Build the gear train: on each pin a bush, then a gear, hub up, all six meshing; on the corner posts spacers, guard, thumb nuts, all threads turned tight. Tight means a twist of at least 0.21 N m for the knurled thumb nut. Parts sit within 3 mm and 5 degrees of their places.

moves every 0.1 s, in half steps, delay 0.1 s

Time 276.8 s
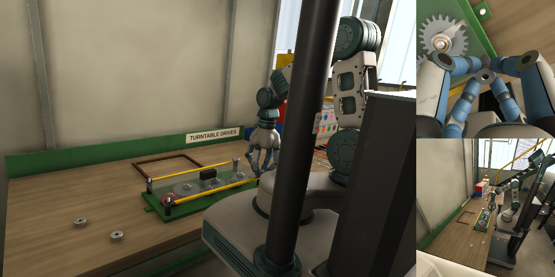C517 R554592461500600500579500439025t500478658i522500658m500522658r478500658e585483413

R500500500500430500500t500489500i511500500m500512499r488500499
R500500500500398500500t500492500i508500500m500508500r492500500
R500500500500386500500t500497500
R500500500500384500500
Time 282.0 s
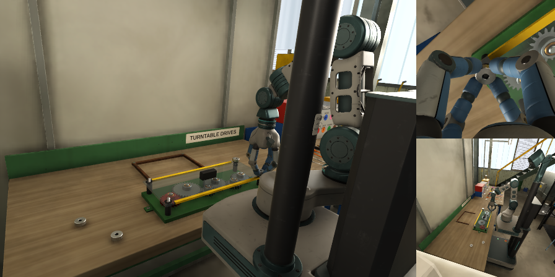C517 R554592461501600500440501580021t500480657i520500657m500520657r480500657e587482415

R500498500502616501500
R498498499502616501500
R500500500499614502500
R500500500502614501500
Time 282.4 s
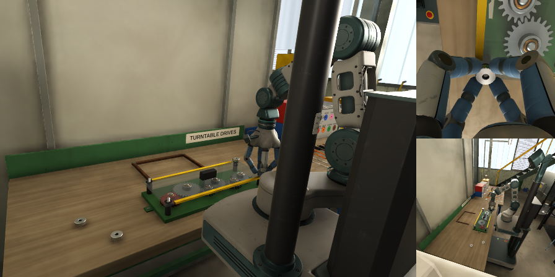C517 R554592461501600500518500598021t500480657i520500657m500520657r480500657e586483413

R500500500500616500500
R500498500500616500500
R500498500500614500500
R500500500502614501500
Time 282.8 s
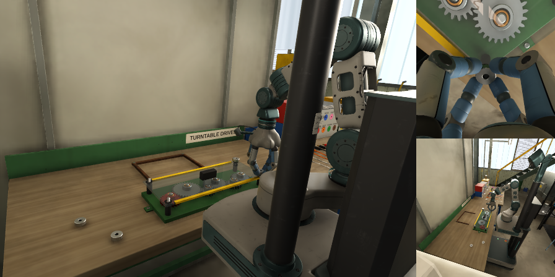C517 R554592461501600500584500554021t500480657i520500657m500520657r480500657e585483413

R500500500502616501500e503498500
R500498500500616500500
R500500500500616500500
R500500500501608498500t500510495i484500492m500484492r517500491
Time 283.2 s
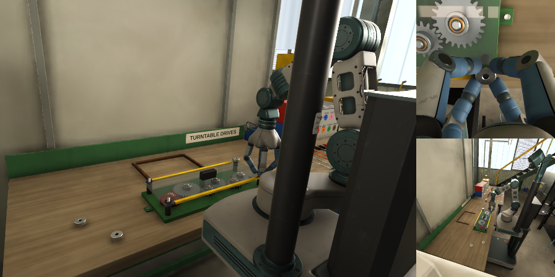C517 R554592461500600499597500474021t500480657i520500657m500520657r480500657e585483413

R500498500501568498500t500503499i494500498m500494498r506500498
R500498500500524500500t500499500i501500500m500501500r499500500
Rt500497500i503500500m500503500r497500500
R500498500500488500500t500495500i505500500m500505500r495500500
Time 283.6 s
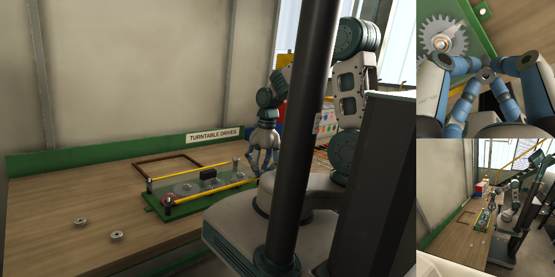C517 R554592461500600500579500439025t500478657i522500658m500522658r479500658e585484412

R500498500500450500500t500489500i511500500m500511500r488500500
R500498500500410500500r490500500
R500500500500390500500t500494500i507500500m500507500
R500500500500386500500
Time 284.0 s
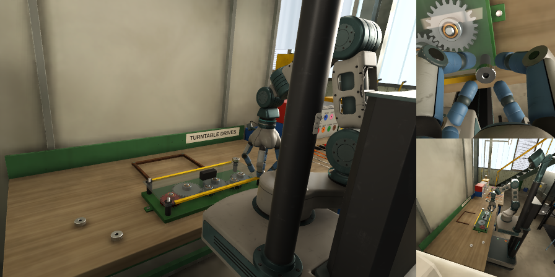C517 R554591461500600500597500477044t500468657i531500658m500531658r469500658e586483413

R500500500498386499500
R500500500498384499500
R500500500500384500500
R500500500500384500500
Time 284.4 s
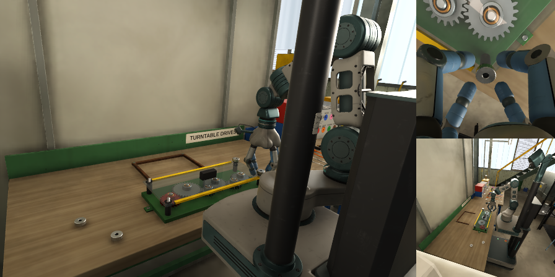C517 R554591461500600500583500556046t500468657i533500657m500533658r467500657e587482415

R500500500500386500500
R500500500498386499500
R498500499498386499500e498502499
R500500500500384500500
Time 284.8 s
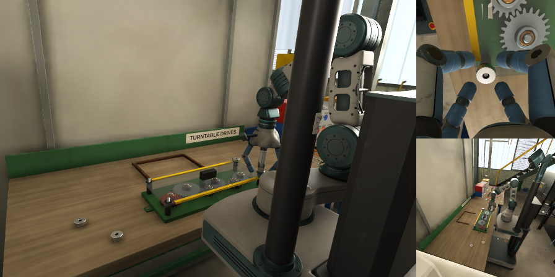C517 R554591461500600500516500599046t500468657i533500657m500533658r467500657e588481416

R500500500500384500500
R499500502500386500500
R500500500498386499500
R501500498500386500500
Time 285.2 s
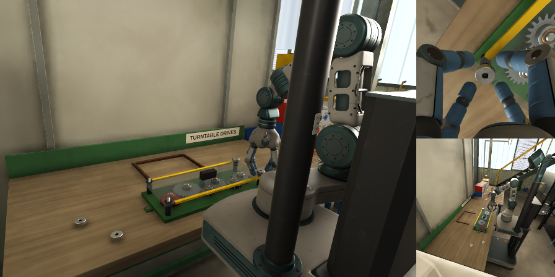C517 R554591461500600500438500579046t500468657i533500657m500533658r467500657e588481416

R500500500500384500500
R499500502500384500500
R500500500501386498500
R500500500501386498500e496502495
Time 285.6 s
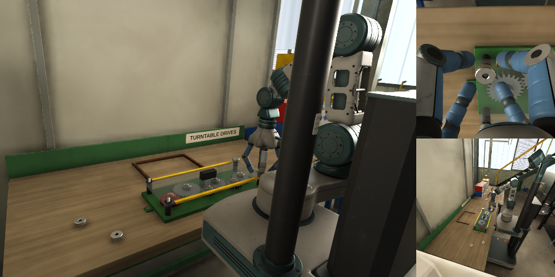C517 R554591461500600500400500508046t500468657i533500657m500533658r467500657e588481417

R500500500500386500500
R500500497498384499500t500504500i495500500m500495500r505500500
R499500502500384500500
R499500502500384500500t500504500i495500500m500495500r505500500
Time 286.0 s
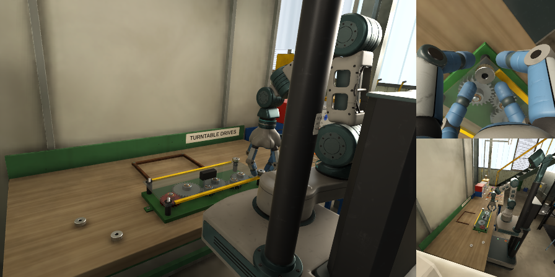C517 R554591461500600500427500432043t500469657i531500657m500531658r469500658e588481416

R501498498500386500500i496500499m500496499r504500499e498502496
R500500500500386500500t500507498i489500496m500489496r511500496
R500500500500386500500t500502499i495500498m500495498r505500498
R499500502500392500500t500507497i490500496m500490496r510500496
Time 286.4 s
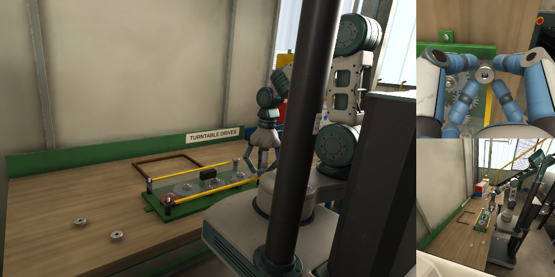C517 R554591461500600500500500400030t500475656i523500656m500523656r477500656e588481416

R500500500500430500500t500497501i505500502m500505502r495500502
Ri506500503m500506503r494500503
R500500500500496500500t500496502i507500503m500508503r492500503
Ri503500501m500504501r496500501
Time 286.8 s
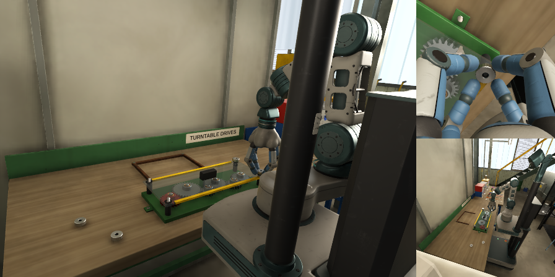C517 R554591461500600500540500408033t500474657i526500657m500525657r474500657e588481417

Rm500501500r499500500
Rt500504501i494500500m500494500r506500500
R502502501500502500500t500505500m500495500r505500500
R500502503500504500500t500505500m500495500r505500500
R500502500500504500500t500506500i494500500m500494500r506500500
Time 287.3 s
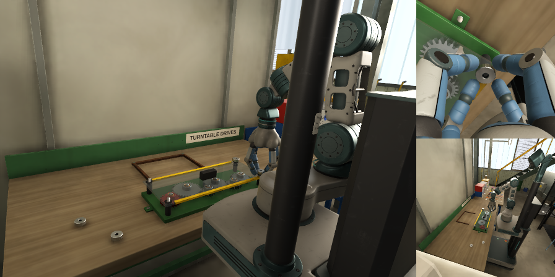C517 R554592461500600500539500408030t500476658i524500658m500525658r475500658e588481417

R500500500502528501500t500505500i494500500
R500500500502570501500t500501500i497500500m500499500r503500500
R500500500500602500500t500506496i491500495m500491495r509500495
R500500500498614499500t500511493i482500490m500482490r517500490
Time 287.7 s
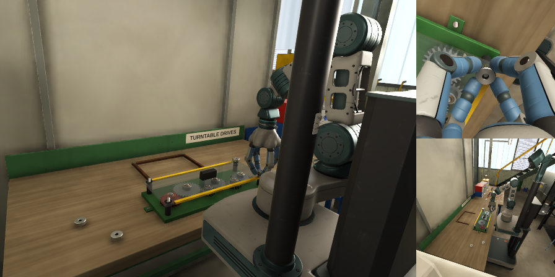C517 R554592461500600501517501401024t500479659i521500659m500522659r478500659e588481417

R500500500500616500500t500516492i476500486m500476487r523500487e496504495
R500498500500616500500t500514493i477500487
R500498500502614501500
R499498502500614500500m500478488
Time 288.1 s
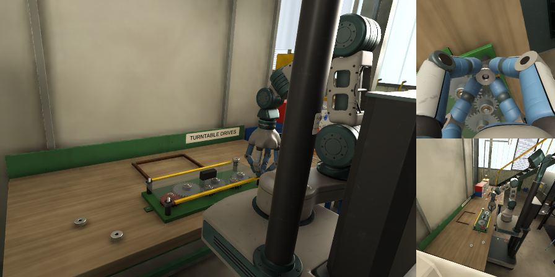C517 R554592461500600500440500420021t500480657i520500657m500521657r479500657e588481416

R500498500500616500500
R500498500500616500500
R499498502500616500500e497504490
R499498502500616500500
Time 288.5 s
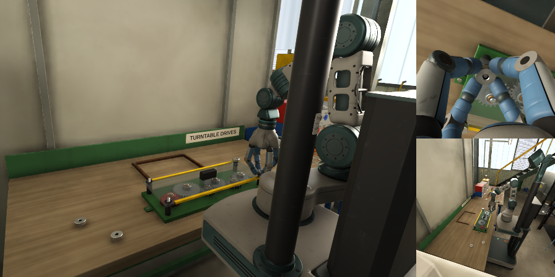C517 R554592461500600500401500490021t500480657i520500657m500521657r480500657e587481416

R500498500502616501500
R499498502500614500500
R500498500500614500500
R499498502500616500500e494504491
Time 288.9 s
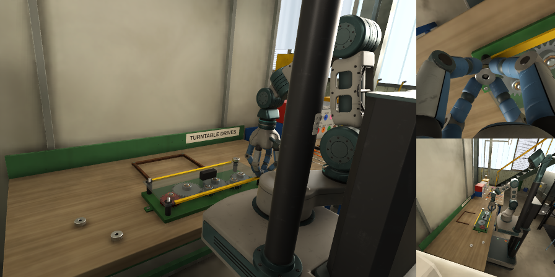C517 R554592461500600500425500566021t500480657i520500657m500521657r480500657e587482415

R500498500502616501500
R500498500503616500500
R502498501500614500500
R502498501500616500500
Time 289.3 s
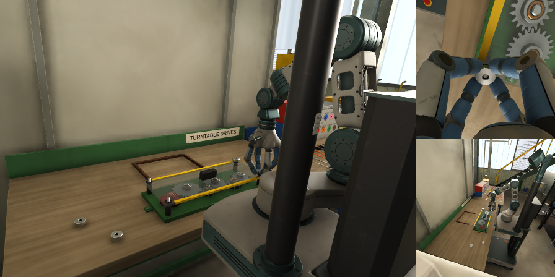C517 R554592461500600500497500600021t500480657i520500657m500521657r479500657e586483413

R502498501500616500500
R502498501500616500500
R502498501500616500500
R500498500500616500500
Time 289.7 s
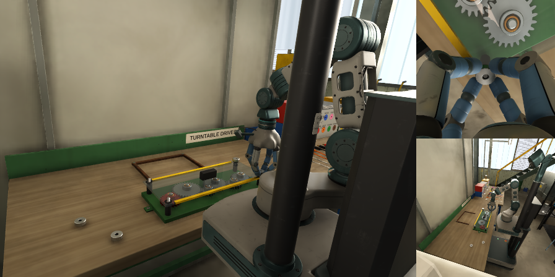C517 R554592461500600500571500570021t500480657i519500657m500521657r479500657e585483413

R500498500500616500500
R500498500500616500500e503496502
R500498500500614500500
R500498500500614500500
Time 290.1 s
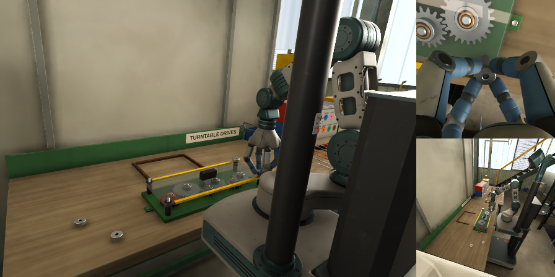C517 R554592461500600500600500495022t500480657i520500657m500521657r480500657e585483413

R500498500500590500500t500507497i489500495m500488495r512500495
R500498500500546500500t500501500i499500500m500501500r499500500
Rt500498500i502500500m500502500r498500500
R500496500500498500500t500496500i504500500m500504500r496500500
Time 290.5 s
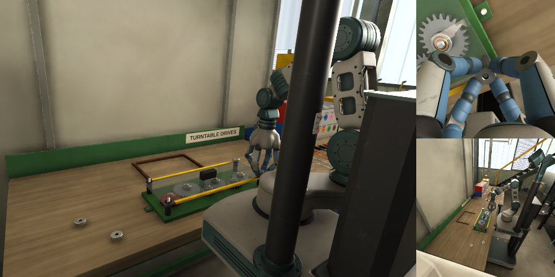C517 R554592461500600500579500439023t500479657i521500658m500521658r479500657e585484413

R500496500500472500500t500489499i511500499m500510499r490500499
R500498500500430500500t500488500i512500499m500510500r489500500
R501500498500398500500t500492500i509500500r492500500
R500500500500388500500i504500500m500503500
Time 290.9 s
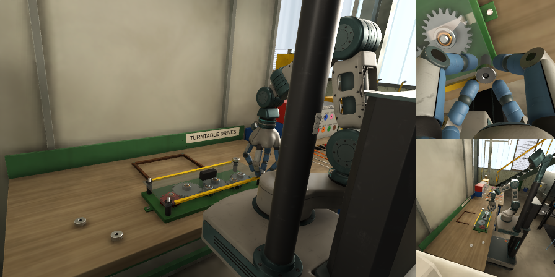C517 R554591461500600500591500458040t500470657i529500657m500529657r471500657e586483413

R500500500500388500500
R500500500500388500500
R500500500500386500500
R500498500500386500500e500500500
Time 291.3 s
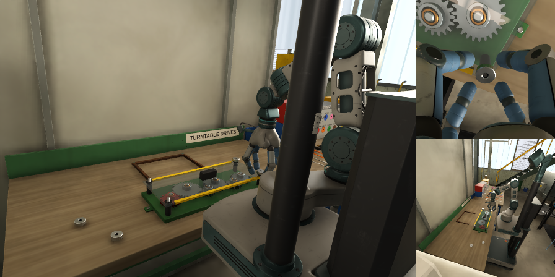C517 R554592461500600500593500536046t500467657i533500657m500532657r467500657e587482414

R500500500500386500500
R500500497500386500500
R499500502500388500500
R499500502501388498500
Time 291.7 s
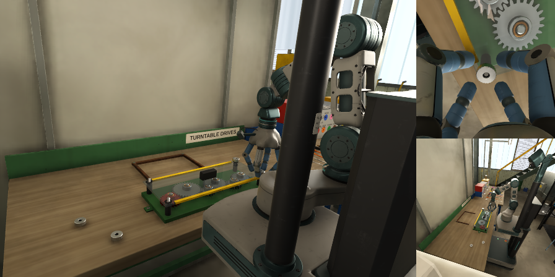C517 R554591461500600500538500593046t500467657i533500657m500532657r467500657e587482415

R500500500501388498500
R501500498498386499500
R500500500498386499500
R500500500500386500500
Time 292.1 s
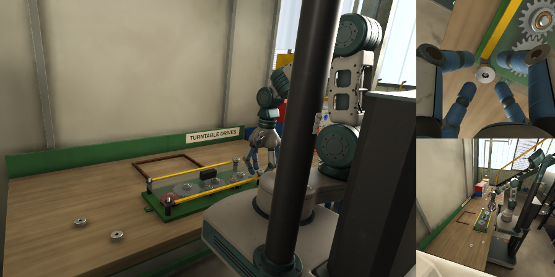C517 R554591461500600500459500591046t500467657i533500657m500532657r467500657e588481416

R499500502500388500500
R500500500500388500500
R500500500501388498500
R500500500501386498500e497504493
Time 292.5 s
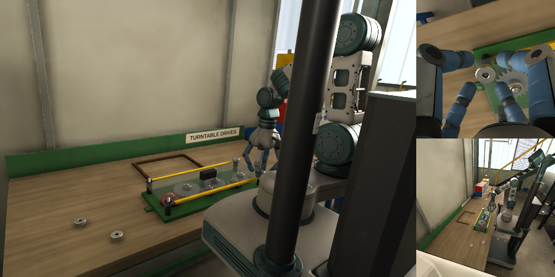C517 R554591461500600500406500533046t500467657i533500657m500532657r467500657e588481417

R500500500500386500500t500504500i495500500m500495500r504500500
R500498497500386500500
R499498502500388500500i495500500r504500500
R499500502500388500500t500500501i499500500m500499500r501500500
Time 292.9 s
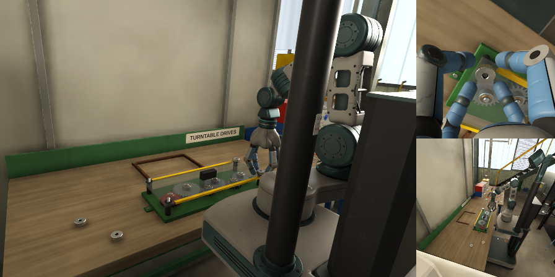C517 R554591461500600500411500454041t500470657i530500657m500529657r470500657e588481416

R500500500500388500500t500504499i493500498m500493498r507500498e497502498
R500500500501386498500t500502500i499500500m500499500r502500500
R501500498501410498500t500505498i491500497m500492497r508500497
R499500502500454500500t500499501i501500501m500501501r498500501
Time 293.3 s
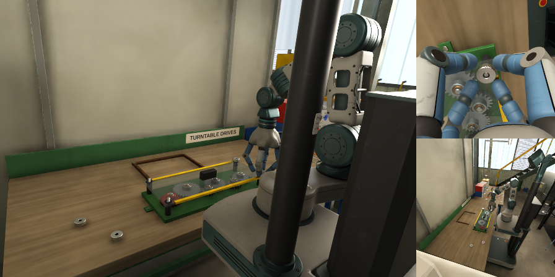C517 R554591461500600500471500404033t500473657i525500657m500525657r474500656e588481416

Rt500500501i502500501m500502501r498500501
Rm500504502r497500502
Rm500503501
Rt500505500i496500500m500496500r504500500
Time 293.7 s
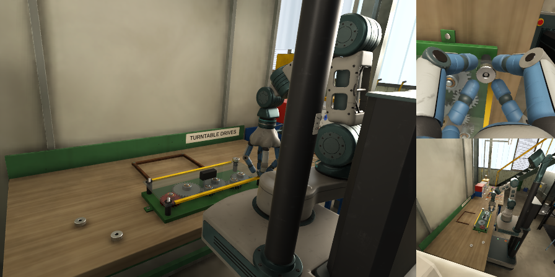C517 R554591461500600500491500400034t500473658i526500657m500526657r473500657e588481417

R501502498t500505500i495500500m500495500r505500500
R501506498500502500500t500506500i495500500m500495500r505500500
R501504498500504500500t500506500i495500500m500495500r505500500
R500502500500512500500t500501500i495500500m500498500r505500500
